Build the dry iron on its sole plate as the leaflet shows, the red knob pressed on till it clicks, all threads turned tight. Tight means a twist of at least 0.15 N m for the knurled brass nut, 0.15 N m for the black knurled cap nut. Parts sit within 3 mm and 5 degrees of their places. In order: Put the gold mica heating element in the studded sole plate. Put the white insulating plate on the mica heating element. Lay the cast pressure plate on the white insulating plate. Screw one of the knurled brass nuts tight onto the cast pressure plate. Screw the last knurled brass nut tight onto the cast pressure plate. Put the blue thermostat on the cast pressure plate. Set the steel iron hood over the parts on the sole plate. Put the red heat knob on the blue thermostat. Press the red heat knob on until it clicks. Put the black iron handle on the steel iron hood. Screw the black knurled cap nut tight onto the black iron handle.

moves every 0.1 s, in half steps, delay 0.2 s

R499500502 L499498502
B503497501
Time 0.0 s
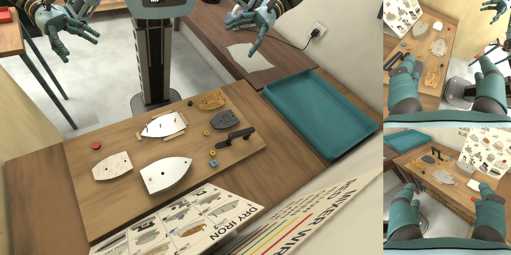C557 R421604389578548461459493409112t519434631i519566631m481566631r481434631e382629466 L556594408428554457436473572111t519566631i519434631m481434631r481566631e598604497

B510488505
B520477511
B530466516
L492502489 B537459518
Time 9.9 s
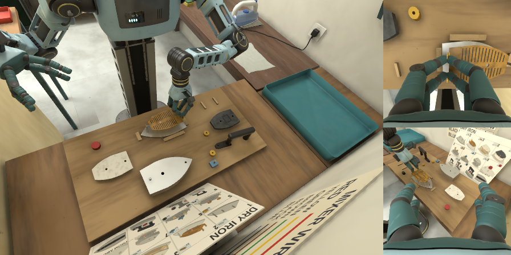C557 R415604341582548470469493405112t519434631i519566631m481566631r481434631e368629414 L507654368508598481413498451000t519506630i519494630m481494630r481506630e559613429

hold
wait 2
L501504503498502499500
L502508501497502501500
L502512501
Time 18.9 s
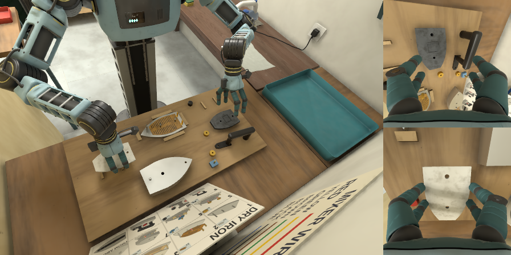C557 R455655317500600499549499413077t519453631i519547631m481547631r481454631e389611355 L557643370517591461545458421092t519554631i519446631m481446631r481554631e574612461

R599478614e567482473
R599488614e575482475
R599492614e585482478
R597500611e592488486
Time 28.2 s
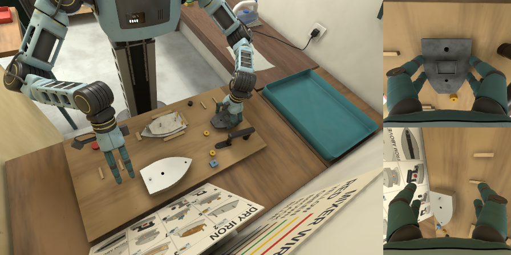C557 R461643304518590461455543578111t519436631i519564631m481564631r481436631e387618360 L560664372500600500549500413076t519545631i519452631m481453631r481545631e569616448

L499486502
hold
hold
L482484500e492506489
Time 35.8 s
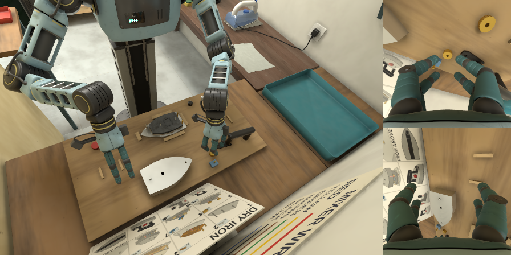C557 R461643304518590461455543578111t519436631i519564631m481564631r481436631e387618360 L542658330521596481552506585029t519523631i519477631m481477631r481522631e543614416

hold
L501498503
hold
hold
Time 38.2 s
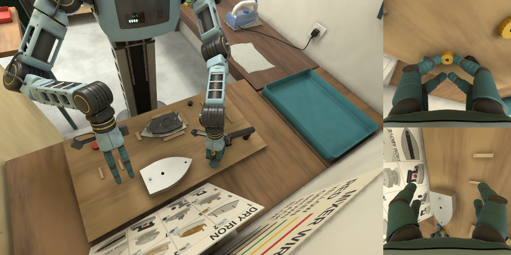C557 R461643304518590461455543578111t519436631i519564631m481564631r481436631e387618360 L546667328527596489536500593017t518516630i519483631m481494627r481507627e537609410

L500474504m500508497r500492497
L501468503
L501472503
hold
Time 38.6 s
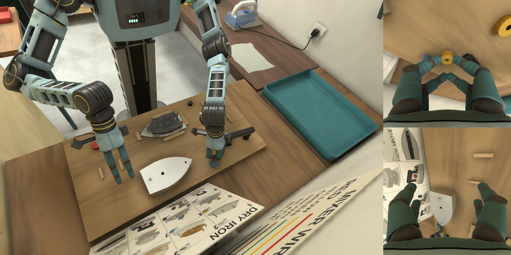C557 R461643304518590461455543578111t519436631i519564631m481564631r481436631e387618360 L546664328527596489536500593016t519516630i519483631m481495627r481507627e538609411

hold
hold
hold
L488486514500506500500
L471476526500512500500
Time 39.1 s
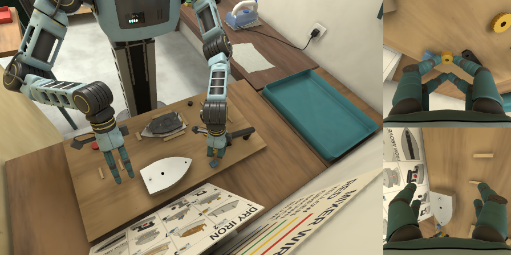C557 R461643304518590461455543578111t519436631i519564631m481564631r481436631e387618360 L546662328527596489536500593016t519516630i519483631m481495627r481507628e539608410

L445470548499524502500
R500498504 L420470570501534503500
L400472589501544503500
L391474598501550503500
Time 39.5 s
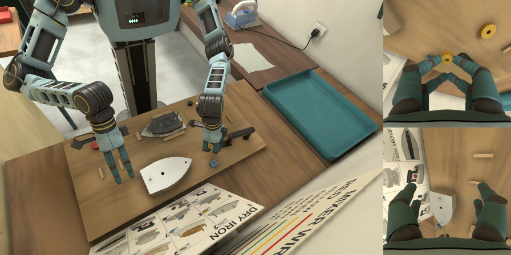C557 R461643304518590461455543578111t519436631i519564631m481564631r481436631e387618360 L540658332526596486544501590016t519516630i519483631m481495627r481507628e541611413

L386480599501552503500
L388486598501550503500
L398492588502544501500
L412496577500538500500
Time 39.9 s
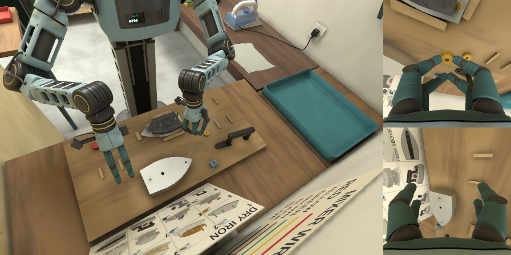C557 R461643304518590461455543578111t519436631i519564631m481564631r481436631e387618360 L522654348520596479567502574016t519516630i519483631m481495627r481507628e547620423

L433504558500530500500
L452512543500522500500
L472512524
L487506513
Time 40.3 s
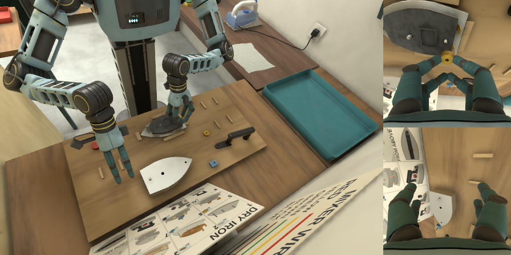C557 R461643304518590461455543578111t519436631i519564631m481564631r481436631e387618360 L507654360515595475582502557016t519516630i519483631m481495627r481507628e547625429

hold
hold
hold
L501502503501500503500
L501504503
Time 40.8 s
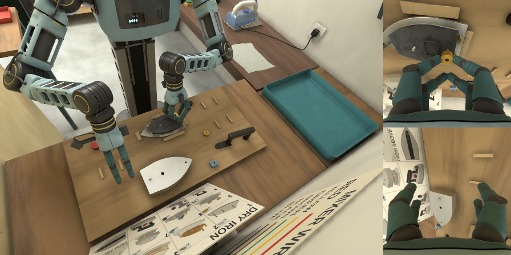C557 R461643304518590461455543578111t519436631i519564631m481564631r481436631e387618360 L505655361515596475583502555016t519516630i519483631m481495627r481507628e547625429

L504508502
L502508501i499520491
L501512503
L501514503
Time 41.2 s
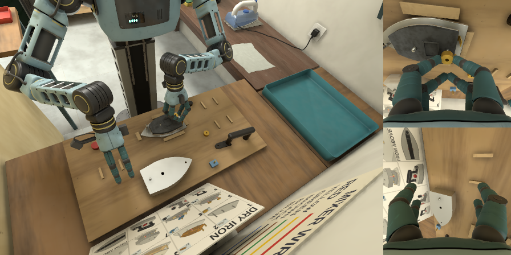C557 R461643304518590461455543578111t519436631i519564631m481564631r481436631e387618360 L505656361514596475583502555016t519516630i519483631m481495627r481507628e547625430

L501516503
L501512503498504499500
L499508502500522500500
L496502500499546502500
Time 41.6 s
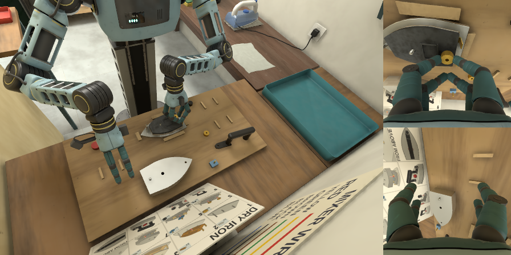C557 R461643304518590461455543578111t519436631i519564631m481564631r481436631e387618360 L505659361514596475583502555016t519516630i519483631m481495627r481507628e547626430

L491500500499580502500
L488500501499608502500
L486500502500626500500
L485500504500632500500
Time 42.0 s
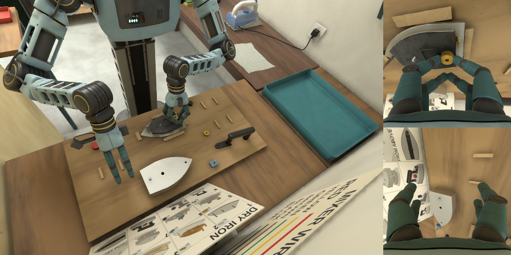C557 R461643304518590461455543578111t519436631i519564631m481564631r481436631e387618360 L504659361505596472596503528016t519516630i519484631m481495627r481507628e550625431

L486500506499632502500
L487500509499632502500
L489500513499632502500
L490500515499634502500
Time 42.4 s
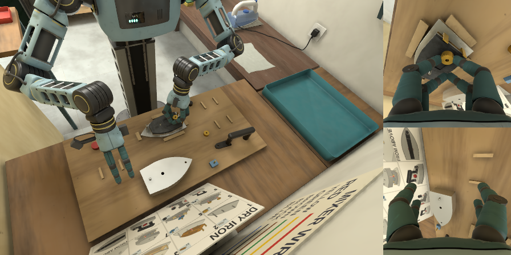C557 R461643304518590461455543578111t519436631i519564631m481564631r481436631e387618360 L501659361485596476589503455016t519516630i519484631m481495627r481507628e557619432

L494500517499634502500
L496500518499634502500
L498500517497634501500
L500500518497634501500
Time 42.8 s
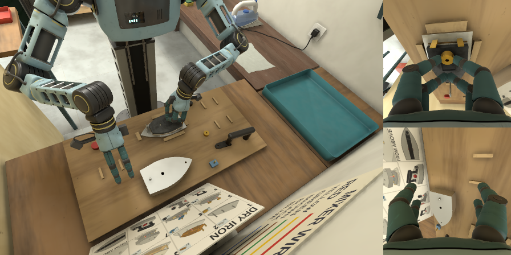C557 R461643304518590461455543578111t519436631i519564631m481564631r481436631e387618360 L499659364471596496522503403016t518516630i519484631m481495627r481507628e559613428

L504500518498632499500
L507500517500632500500t500488496i499520491r500492496e467478454
L511498514500634500500
L512498513500634500500i499520491
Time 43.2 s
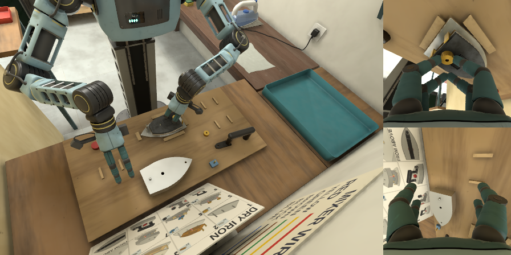C557 R461643304518590461455543578111t519436631i519564631m481564631r481436631e387618360 L499659367475596515456502410016t519516630i519484631m481495627r481507628e557609423

L514500512500634500500i499520491
L516500508500632500500i499520491
L515498505499632502500i499520491
L515498501499632502500i499520491e485458472
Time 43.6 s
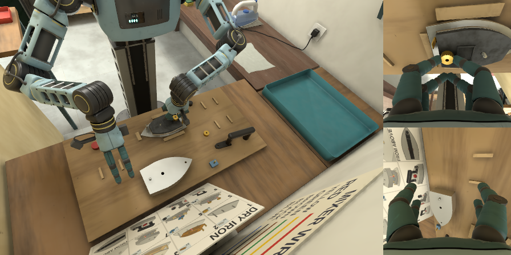C557 R461643304518590461455543578111t519436631i519564631m481564631r481436631e387618360 L501659369492596528406502467016t519516630i519484631m481495627r481507628e551605416

L516498499499634502500i499520491e490454475
L515500496500634500500i499520491
L513498493498634499500i499520491
L511498492498632499500i499520491
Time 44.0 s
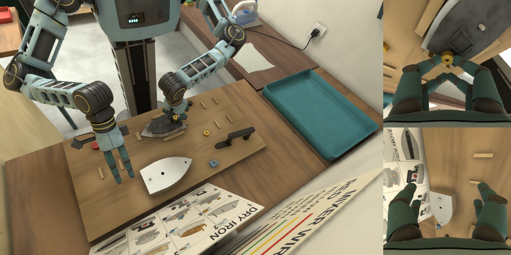C557 R461643304518590461455543578111t519436631i519564631m481564631r481436631e387618360 L505659368516596524414502551016t519516631i519484631m481495627r481507628e548597410

L510498489500632500500i499520491
L506500487500632500500i499520491
L504500488500634500500i499520491
L500498487500632500500i498520491
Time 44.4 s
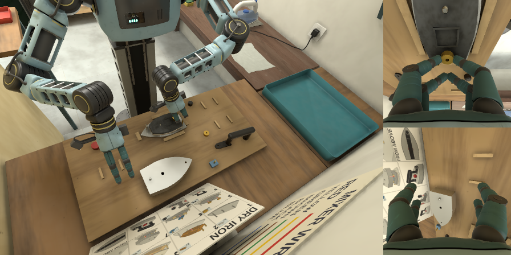C557 R461643304518590461455543578111t519436631i519564631m481564631r481436631e387618360 L507659366528596508465503594016t519516631i519484631m481495627r481507628e549593410

L497498487500632500500i498520491
L495498488500628500500i498520491
L493498492500612500500i498520491
L494498495500588500500i498520491
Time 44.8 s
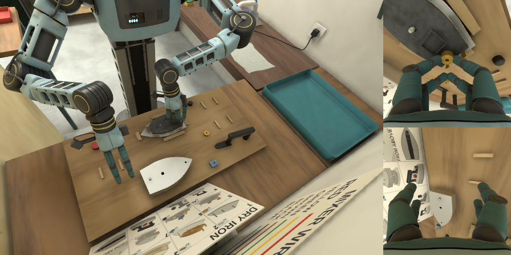C557 R461643304518590461455543578111t519436631i519564631m481564631r481436631e387618360 L507659363525596486540503592016t519516631i519484631m481495627r481507628e554588411

L496500498500552500500i498520491
Li498520491
L501498503500508500500i498520491
Li498520491
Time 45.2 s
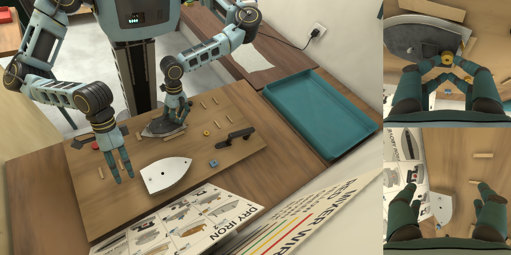C557 R461643304518590461455543578111t519436631i519564631m481564631r481436631e387618360 L505660362516596476578503563016t519516631i519484631m481495627r481507628e558584414

Li498520491
Li498520491
Lt500494498i499511496m500504498r500496498
Lt500501500i500501500m500499500r500499500
Lt500502500i500498500m500498500r500502500
Lt500504500i500496500m500496500r500504500
Lt500504500i500496500m500496500r500505500
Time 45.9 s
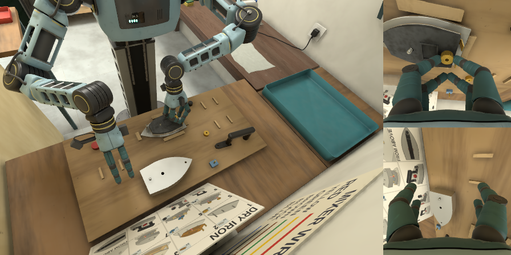C557 R461643304518590461455543578111t519436631i519564631m481564631r481436631e387618360 L505659362516596476579502561019t519517631i519482631m481494628r481507628e558584414

hold
Lt500501500i500499500m500492502r500507502
Lm500490503r500508502
Lm500491503r500508502
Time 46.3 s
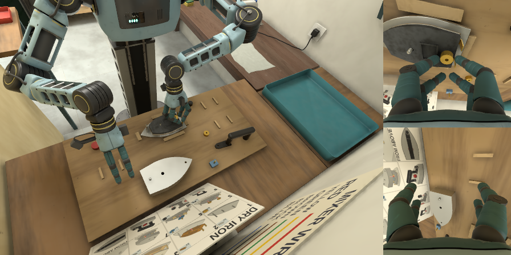C557 R461643304518590461455543578111t519436631i519564631m481564631r481436631e387618360 L505659362516596476579502561027t519521631i519478631m481489628r481513628e558584414

Lm500493502r500506502
Lt500501500
hold
L501496503500484500500
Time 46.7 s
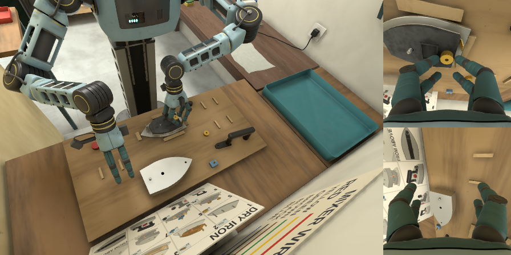C557 R461643304518590461455543578111t519436631i519564631m481564631r481436631e387618360 L505659362516596476579502561027t519521631i519478631m481480631r481520630e558584414

L502494505504456497500m500499500r500501500e483516489
L504492509504418497500
L507494513504384497500
L505496516501364498500
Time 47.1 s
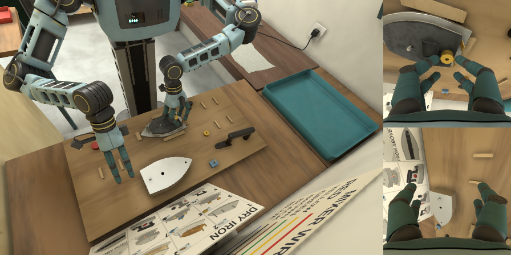C557 R461643304518590461455543578111t519436631i519564631m481564631r481436631e387617360 L506659362521596481565501576028t519522631i519478631m481479631r481522631e556586413

L504498520501354498500
L501498521501350498500
L496498521501350498500
L493498519500350500500
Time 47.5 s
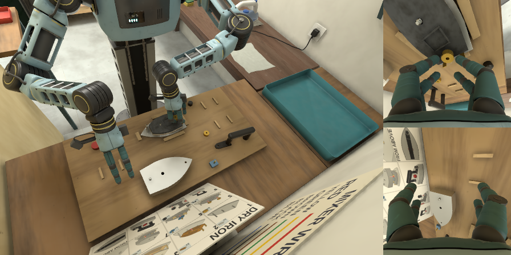C557 R461643304518590461455543578111t519436631i519564631m481564631r481436631e387617360 L507658365528596504488499599028t519522631i519478631m481478631r481522631e550590410

L489498517500350500500
L488500514500350500500
L487500509501350498500
L486500506501350498500
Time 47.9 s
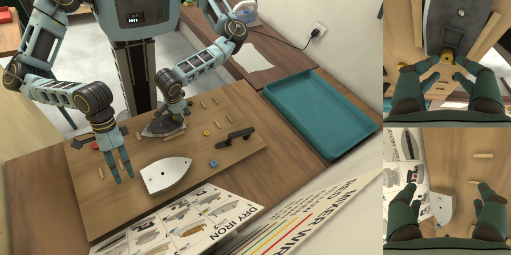C557 R461643304518590461455543578111t519436631i519564631m481564631r481436631e387617360 L505658368518596523423499563028t519522631i519478631m481478631r481522631e549594410

L483500503501350498500
L485500499500350500500
L485498495500350500500
L487498494500350500500e539532547
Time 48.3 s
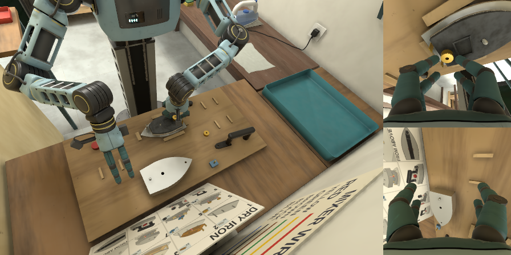C557 R461643304518590461455543578111t519436631i519564631m481564631r481436631e387617360 L502658369494596529402500481028t519522631i519478631m481478631r481522631e551599413

L489498490500350500500
L492500489500350500500
L496500487502350501500
L500500487502350501500
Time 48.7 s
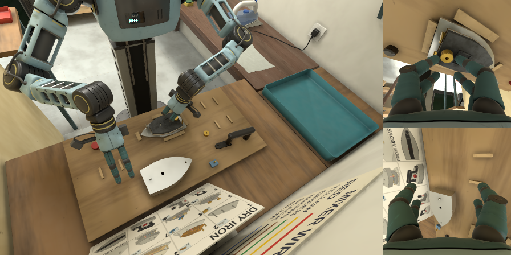C557 R461643304518590461455543578111t519436631i519564631m481564631r481436631e387618360 L499658366475596514451500413028t519522631i519478631m481478631r481522631e558604420

L504500487502348501500
L507498486500348500500
L508498488499348502500
L509500491499360502500t500496500i500505500m500504500r500495500
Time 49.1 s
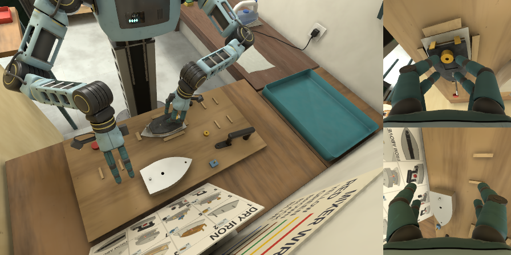C557 R461643304518590461455543578111t519436631i519564631m481564631r481436631e387618360 L499658363473596490536500407028t519522631i519478631m481478631r481522631e562607427

L512506495499378502500
L508508497500428500500t500496500i500505500m500504500r500495500
L500504500500498500500i500501500m500501500r500499500
L495502506500566500500t500498500i500506498m500504499r500496499
